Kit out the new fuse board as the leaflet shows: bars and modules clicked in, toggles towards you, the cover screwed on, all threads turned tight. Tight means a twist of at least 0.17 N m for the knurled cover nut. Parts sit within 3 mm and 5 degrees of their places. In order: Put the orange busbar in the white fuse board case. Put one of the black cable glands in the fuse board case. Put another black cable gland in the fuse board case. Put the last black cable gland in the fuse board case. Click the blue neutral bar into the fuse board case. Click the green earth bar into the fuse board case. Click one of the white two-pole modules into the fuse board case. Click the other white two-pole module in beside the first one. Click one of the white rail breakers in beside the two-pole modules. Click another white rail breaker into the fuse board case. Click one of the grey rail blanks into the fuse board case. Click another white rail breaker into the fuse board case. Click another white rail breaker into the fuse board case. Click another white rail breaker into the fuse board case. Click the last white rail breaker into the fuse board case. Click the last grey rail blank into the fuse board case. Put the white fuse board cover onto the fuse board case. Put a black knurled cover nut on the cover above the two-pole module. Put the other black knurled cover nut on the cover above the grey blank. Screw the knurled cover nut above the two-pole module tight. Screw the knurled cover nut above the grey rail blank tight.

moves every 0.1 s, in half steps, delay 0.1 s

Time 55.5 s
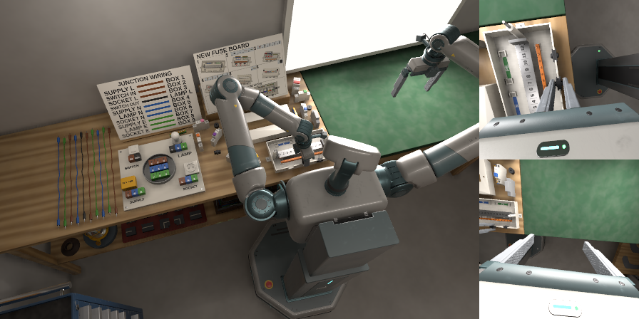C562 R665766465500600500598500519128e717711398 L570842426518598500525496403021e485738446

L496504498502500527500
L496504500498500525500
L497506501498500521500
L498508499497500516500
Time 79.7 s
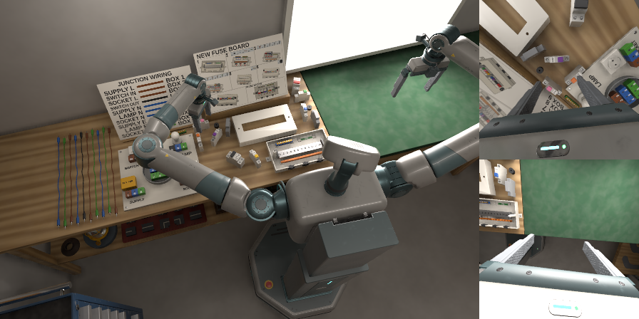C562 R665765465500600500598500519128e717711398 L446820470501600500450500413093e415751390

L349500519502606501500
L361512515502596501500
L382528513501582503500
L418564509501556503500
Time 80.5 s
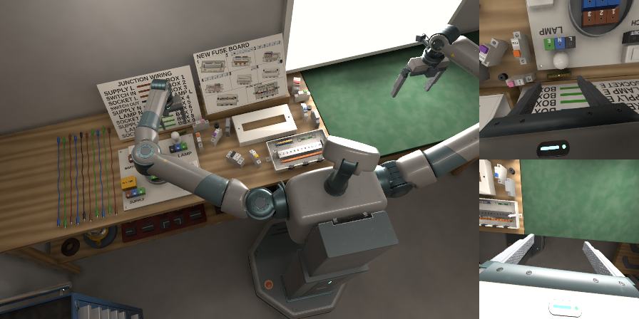C562 R665765465500600500598500519128e717711398 L415834474501600499405501470093e414760389

hold
hold
hold
hold
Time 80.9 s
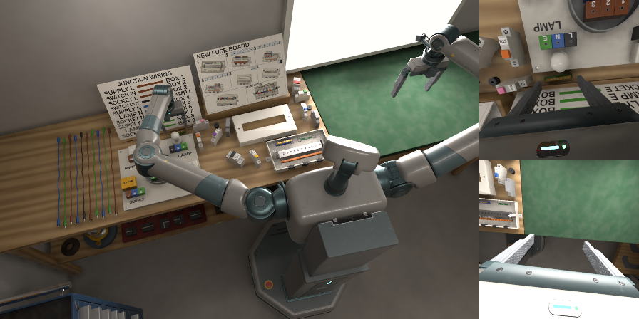C562 R665765465500600500598500519128e717711398 L415839474500600500405500470093e414761389

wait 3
L503496499
L504496500
hold
L503498499
hold
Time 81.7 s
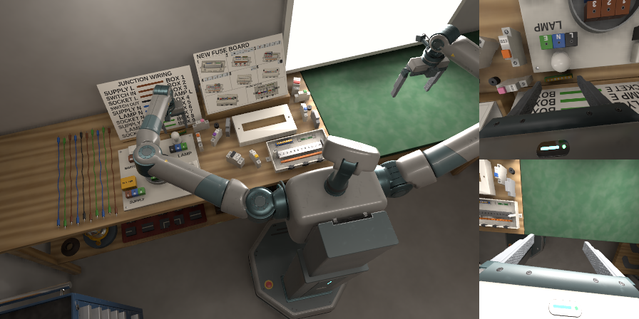C562 R665765465500600500598500519128e717711398 L415839474500600500405500470093e414761389

hold
L502506494500498500500
L505516493e501500503
L505532493
L502544496
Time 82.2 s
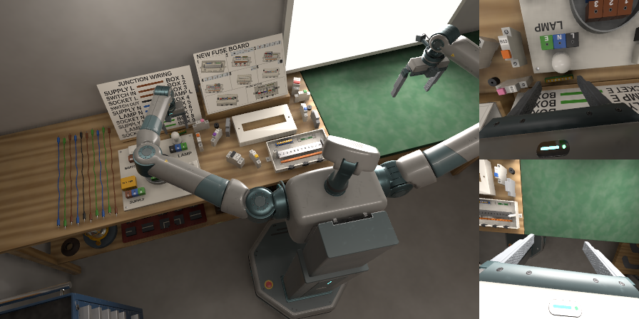C562 R665765465500600500598500519128e717710398 L416841473500600500405500470093e414761389

L501544498
L501536498
L501522498
hold
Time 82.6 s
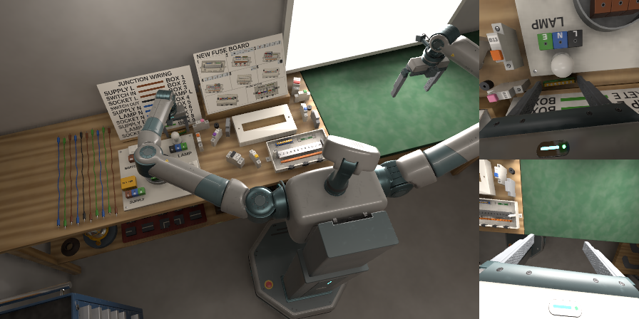C562 R665765465500600500598500519128e717710398 L416848473500600499405500469093e414764390

hold
hold
hold
L501498498500498500460
L501498498500498500460
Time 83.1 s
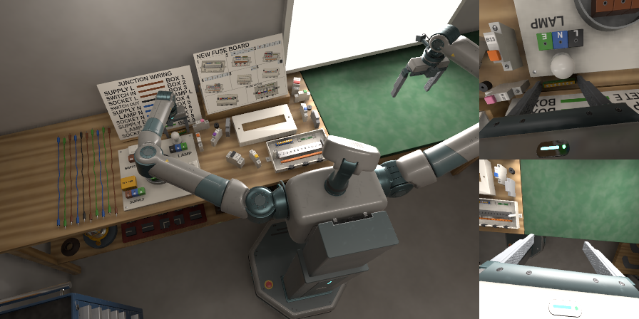C562 R665765465500600500598500519128e717710398 L416848473500600500405500469087e414764390

L501498498500500500490
L501498498500500500490
L501490498500500500490
L501474498
L501442498
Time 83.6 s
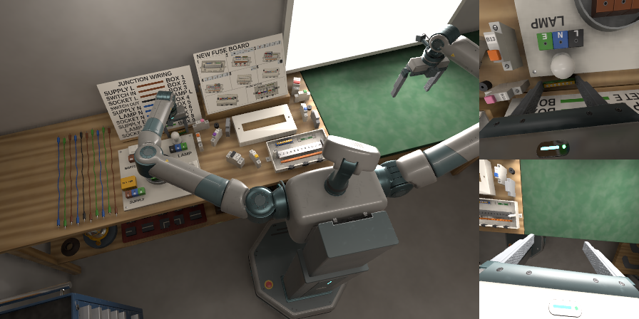C562 R665765465500600500598500519128e717710398 L416848473500600499405500469084e414764390

L501404498
L505374498
L512360498e504448495
L535372495500500500500e505450498
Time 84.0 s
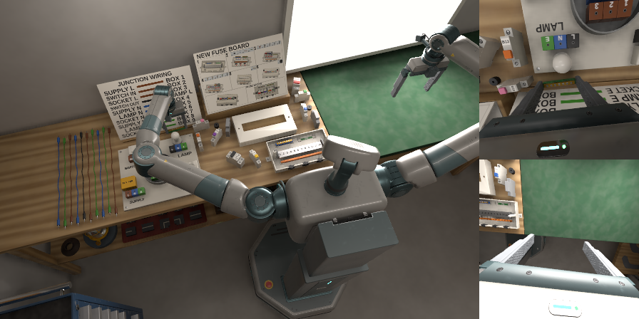C562 R665765465500600500598500519128e717710398 L416834473500600500405500469084e413758388

L568398494502502501500e505456498
L603434492e507468505
L632464491502502501500e509476510
L648484489502502501500
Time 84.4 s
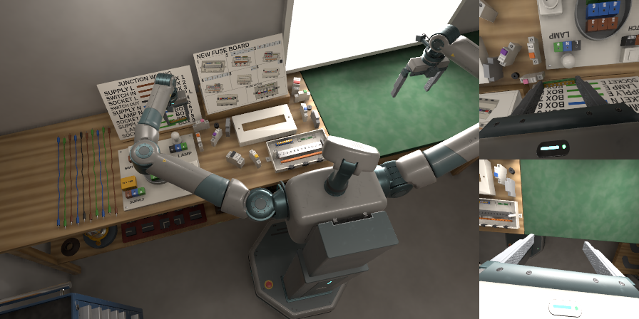C562 R665765464500600500598500519128e717711398 L426819473500600501405500469084e414752388

L657492488503502499500
L660496487503502499500
L662498486504502500500
L662500486e529482554
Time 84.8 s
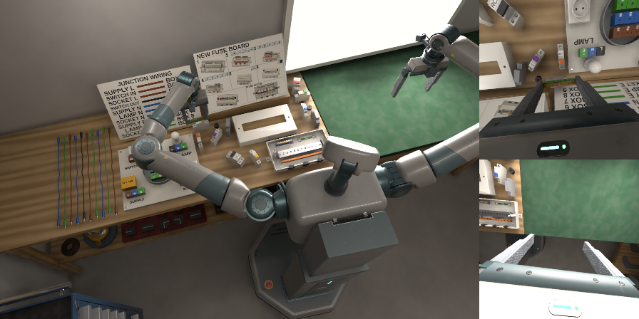C562 R665765465500600500598500519128e717711398 L450818471499600502405500470084e417750393

L662500486504502500500e535480560
L662498486e544478571
L661498488503502499500e551478576
L661498488503502499500e559476581
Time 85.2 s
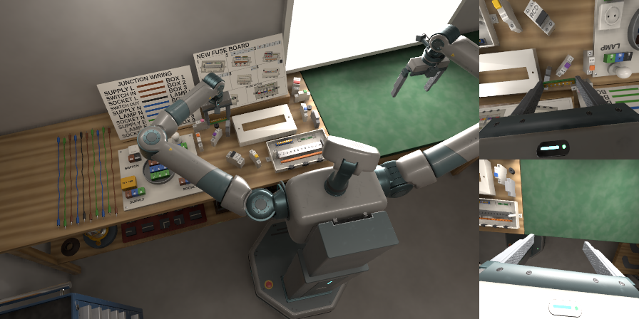C562 R665765465500600500598500519128e717711398 L475818470498600505404499471084e423747403

L660500487503502499500
L660498487504502500500
L660498487504502500500
L660498487e596480593
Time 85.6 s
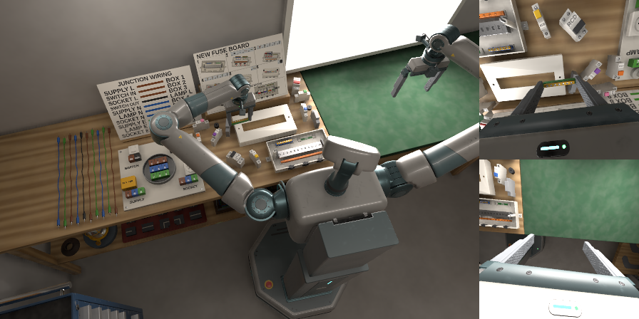C562 R665766465500600500598500519128e717711398 L500818468498600507404499472084e434743417

L661498488503502499500e604478592
L660498487504502500500e612478589
L660498487e620480586
L660500485504504500500e624486581
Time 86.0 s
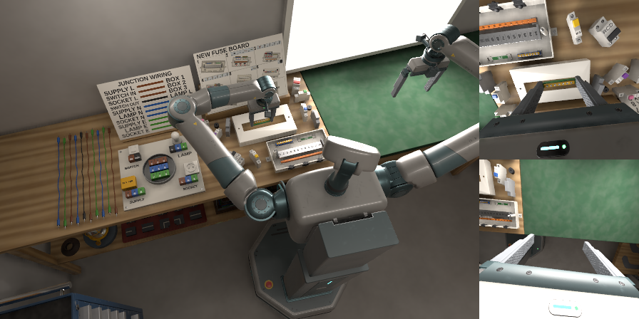C562 R665766465500600500598500519128e717711398 L525818467497600508404500473084e451739431

L660504487e635490577
L660524487504502500500e640506574
L658554486504502500500e648524571
L653590487504502500500e649548568
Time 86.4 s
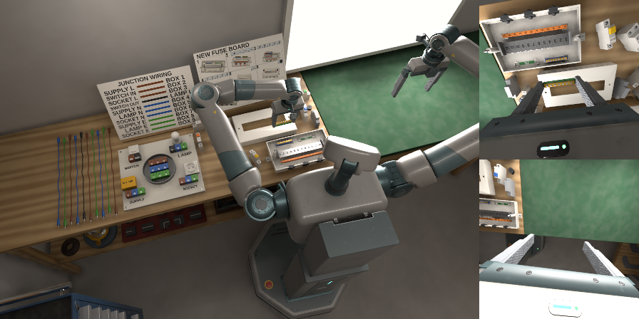C562 R665766465500600500598500519128e717711398 L550820465497599510403499474084e473739443

L642618488
L618618489505502498500
L580602490
L546568493
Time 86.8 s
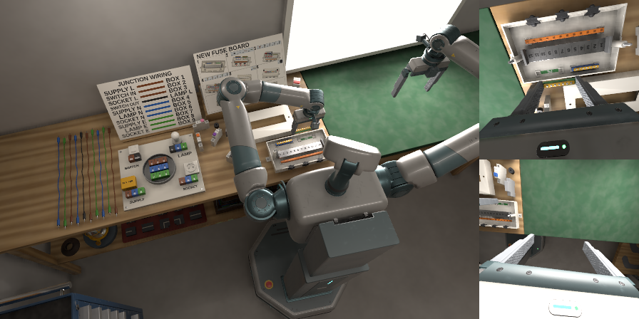C562 R666766465500600500598500519128e716711398 L572836464496599512403499475084e493749451

L519538495
hold
L501504498500500500500
hold
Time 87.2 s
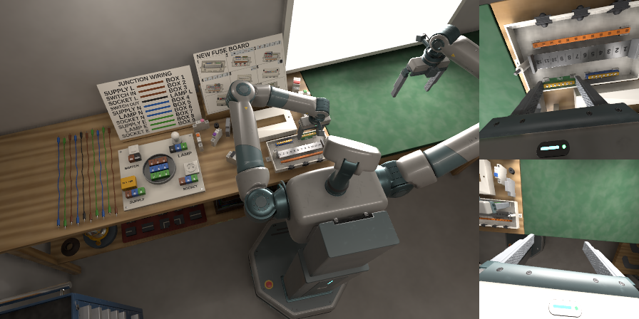C562 R665765465500600500598500519128e716710398 L576843463497599513403501475084e496752452

hold
hold
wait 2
L494498498
hold
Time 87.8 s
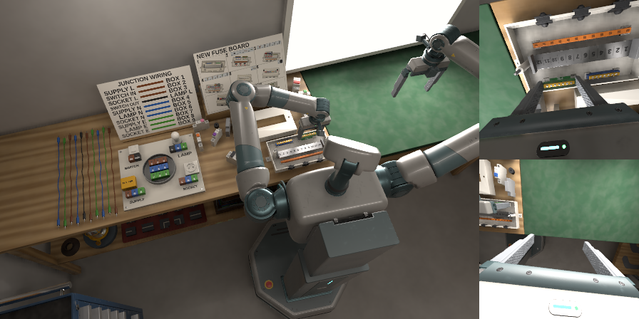C562 R665766465500600500598500519128e717711398 L576843463497599513403500475084e496752452

hold
hold
hold
L498506499
L500512500
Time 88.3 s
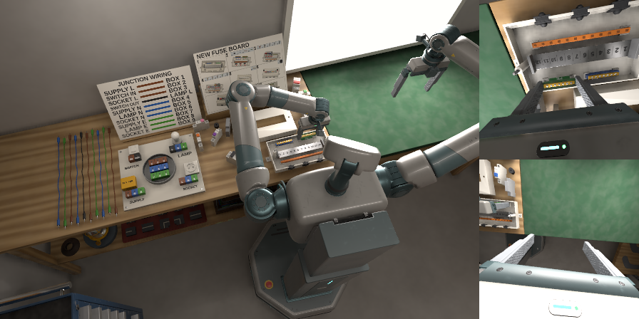C562 R665766465500600500598500519128e717711398 L575843463497599513403500475084e496752452

L500516500
L498514499
L494510498
L491506496
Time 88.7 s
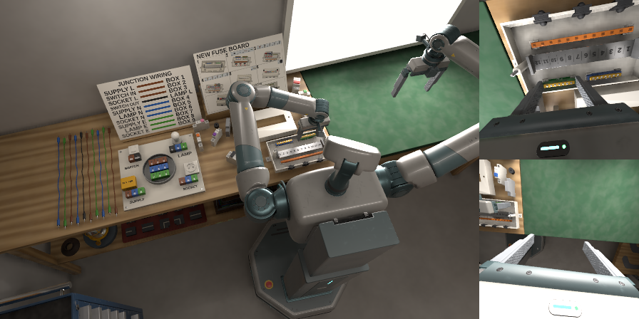C562 R665766465500600500598500519128e717711398 L575846464497599513403500475084e496754452

L492504492497500501500
L496504490491500501500
L500504494482500497500
L500504496474500494500
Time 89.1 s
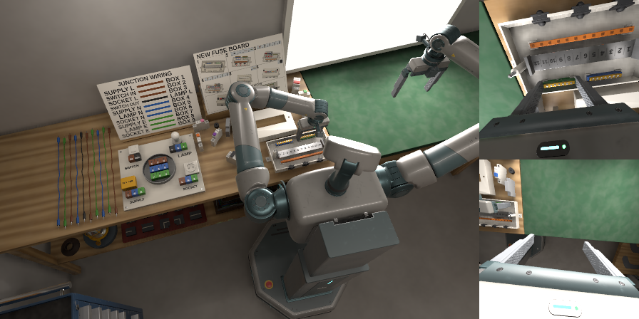C562 R666766465500600500598500519128e717711398 L575846463497599511403500475084e495755452

L498514499477500492500
L498522499486500496500
L498528499
L498532499
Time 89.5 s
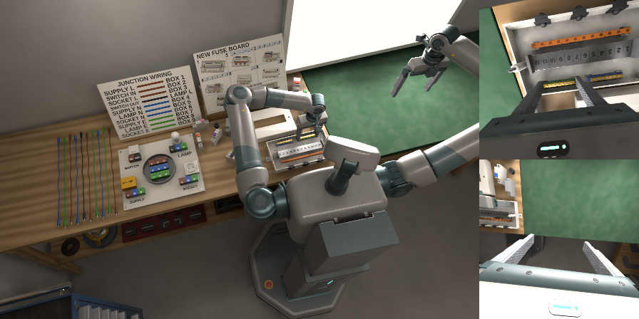C562 R665765465500600500598500519128e717710398 L575847463500600500403500475084e493759452

L499534497
L499530497
L497514497
L497498497
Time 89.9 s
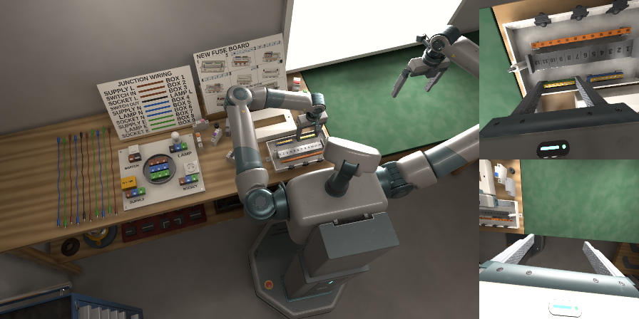C562 R665765464500600500598500519128e716711398 L575847463500600500403500475084e494759452

L497496497
L497494497
hold
hold
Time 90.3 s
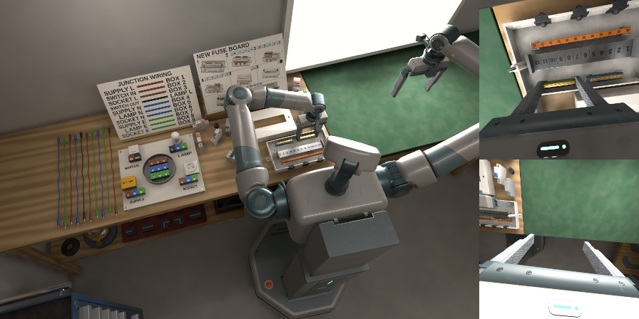C562 R666766465500600500598500519128e716711398 L575847463500600500403500475084e493759452

hold
hold
L499496497500500500510
L499498497500500500509
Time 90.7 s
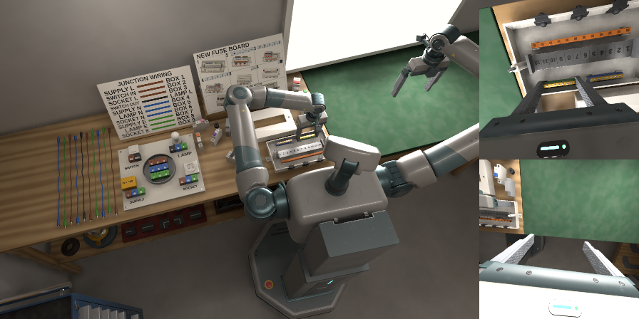C562 R665765465500600500598500519128e717711398 L575847463500600500403500475094e493759452

hold
L498500499
L498486499
L498466499
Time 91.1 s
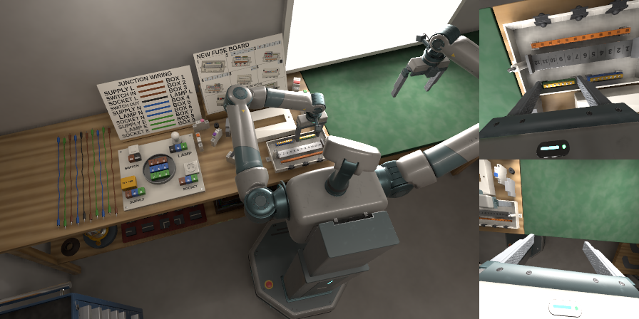C562 R665766465500600500598500519128e716711398 L575847463500600500403500475093e493759452

L499432497e498454495
L499402497
L499380497
L499374497
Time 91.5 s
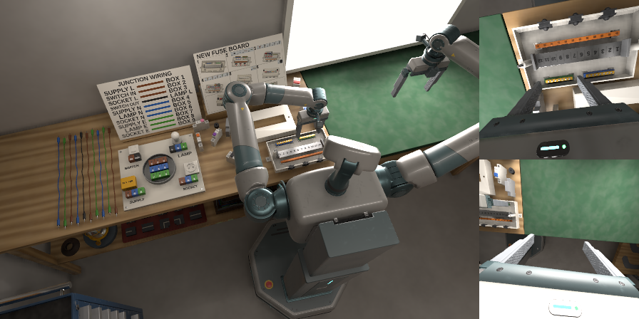C562 R665766465500600500598500519128e717710398 L575834463500600500403500475093e492750451

L499392497
L499418497
L499450497
hold
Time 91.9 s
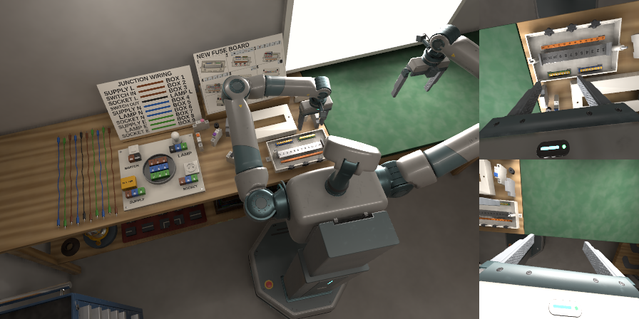C562 R665766465500600500598500519128e717710398 L575820463500600500403500475093e492742449

hold
hold
hold
B500499500
B499492499
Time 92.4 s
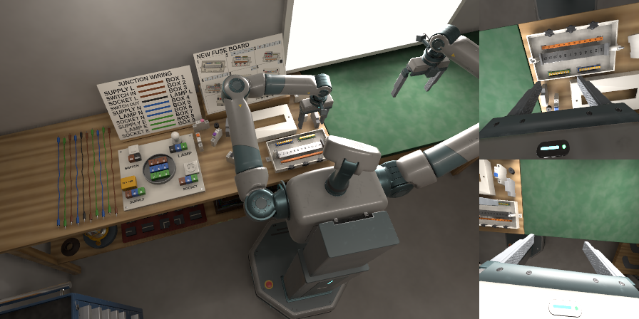C562 R665766465500600500598500519128e717710398 L575819463500600500403500475093e492741449

B498481498
B497473497
B497477497
hold
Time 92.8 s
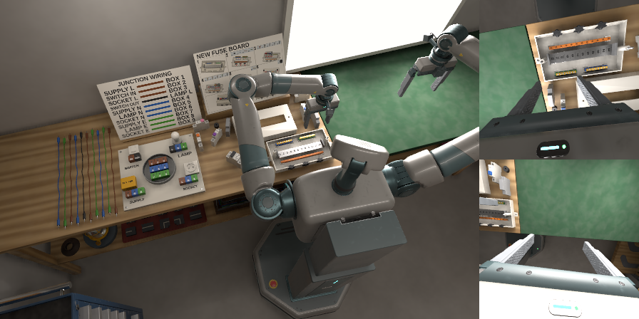C562 R676766465500600500598500518128e726711397 L586819464500600500403500476093e502741450

hold
hold
hold
hold
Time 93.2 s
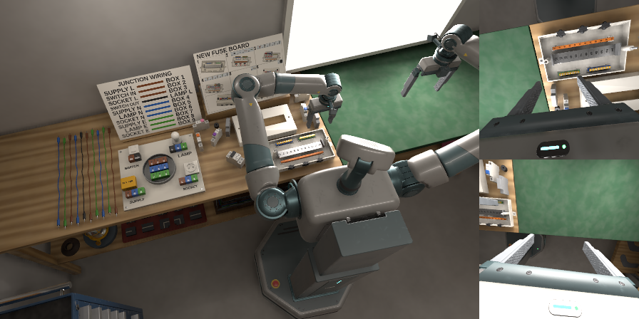C562 R674765464501600500598499518128e726710397 L584819464501600500403501476093e501741450

hold
hold
hold
hold
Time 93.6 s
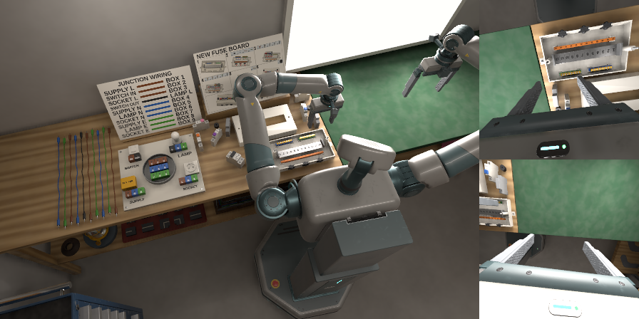C562 R676766464500600500598500518128e726711397 L586819464500600500403500476093e502741450

hold
hold
hold
hold
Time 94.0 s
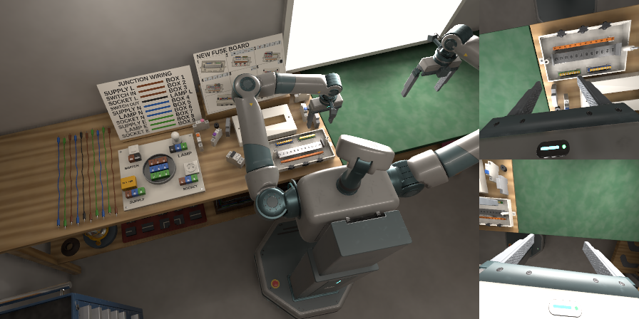C562 R676766465500600500598500518128e726711397 L585819464500600500403500476093e502741450

R499498497500502500500
R502500494500506500500
R509502493499512502500
R518508493501518503500
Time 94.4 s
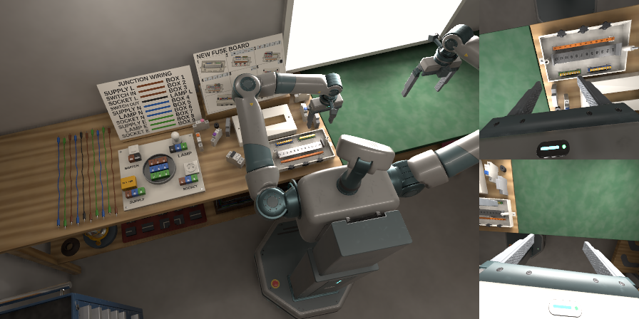C562 R676766464500600500599500516128e727711397 L585819464500600500403500476093e502741450

R525512491500524504500
R531516489500532504500
R536520487498538506500
R539526486497544507500
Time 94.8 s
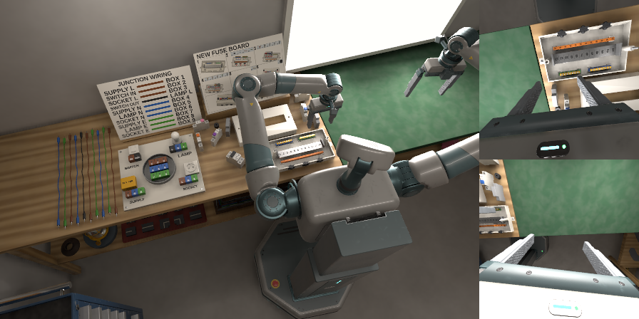C562 R681768463497600500600503501128e730716394 L585819464500600500403500476093e502741450

R541534485496550509500
R542540483493554510500
R540548482492558509500
R537554483491562511500
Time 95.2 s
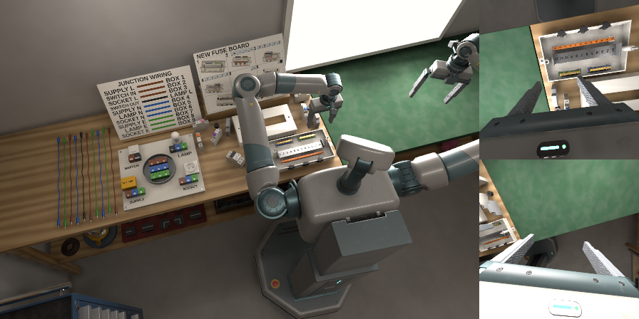C562 R688774461491600498596508473128e736726391 L585819464500600500403500476093e502741450

R530562485488564512500
R523568488486566512500e532596496
R515574491482568512500e527602507
R504580495480568511500e522604514
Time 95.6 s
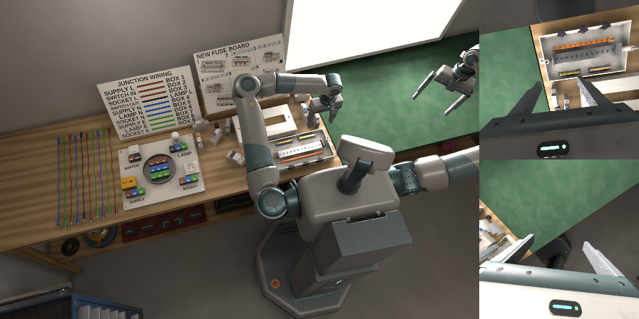C562 R692785459483598496580511440128e741740389 L585819464500600500403500476093e502741450

R494582500477568512500e517608522
R482584506476564510500e510610533
R469584513475562509500e503614545
R458584521475558507500e495618559 Le502502501
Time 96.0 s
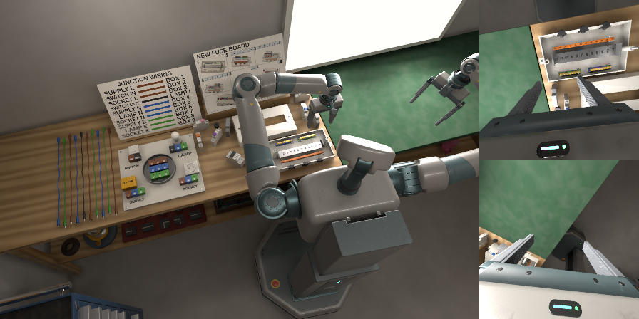C562 R690798461475596492553506415128e744757393 L585819464500600500403500476093e502741450

R446580531475554507500e486618570
R434574544478548506500e473616584
R423568554479542504500e465602594
R412560565481536503500e454592604
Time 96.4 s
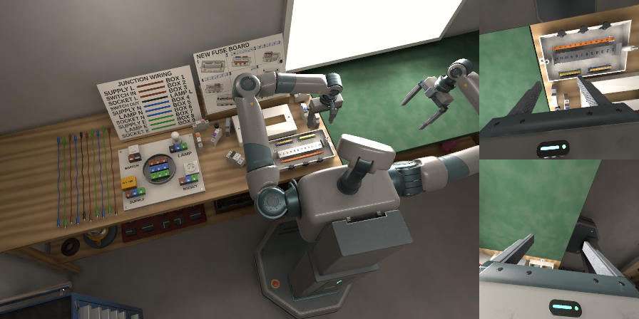C562 R682810467468594487527496404128e741774404 L585819464500600500403500476093e502741450

R402552572485530500500e444578611
R396542577486526498500e432568619
R390534580489522495500e424550622
R384524579491518492500e418536622
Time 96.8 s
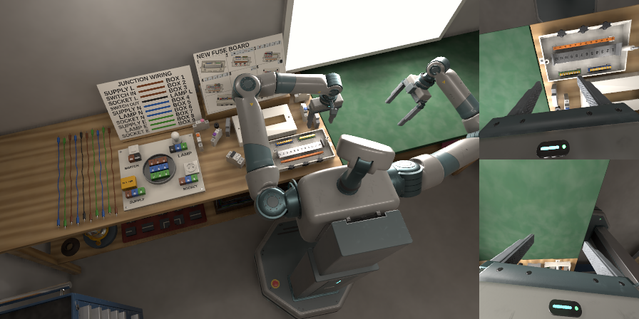C562 R666818478466593483512487402128e731785422 L585819464500600500403500476093e502741450

R383516576494516489500e412520621
R382506574497516486500e410506616
R383498570500514485500e405494612
R386490565501514481500e406480604
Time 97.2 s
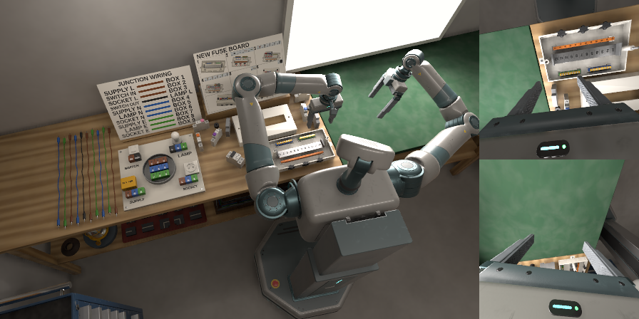C562 R649821491471594483503483402128e718787440 L585819464500600500403500476093e502741450

R390484560504512480500e405472597
R397480554507512479500e406464588
R403474550509512480500e407458580
R410472544509512480500e411454571
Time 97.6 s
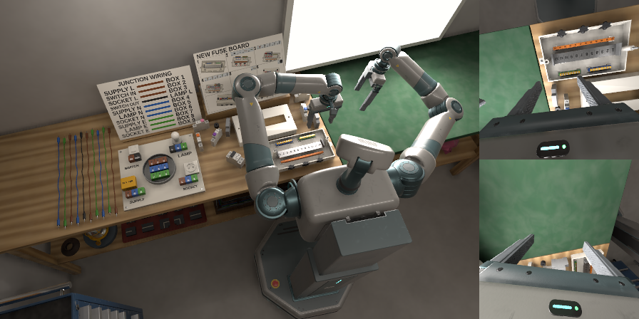C562 R632818500481597486495485401128e703782455 L585819464500600500403500476093e502741450

R417470541510512481500e418454561
R426468536512510481500e424452552
R435468531512510481500e426452547
R443470526511510483500e433454539
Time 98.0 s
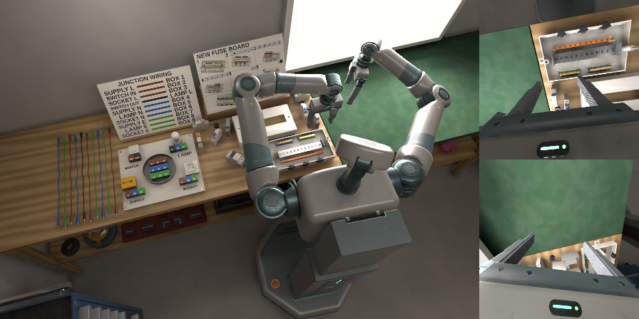C562 R620814506490599492488491401128e691775463 L585819464500600500403500476093e502741450

R451472523511508485500e444456530
R460474518512506488500
R468478515510506491500
R476484510508504492500
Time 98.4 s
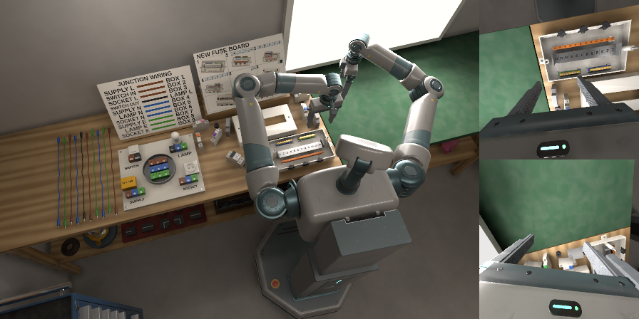C562 R614810510498600498483497401128e683768468 L585819464500600500403500476093e502741450

R482488506
R490492502503502497500
R494494500
hold
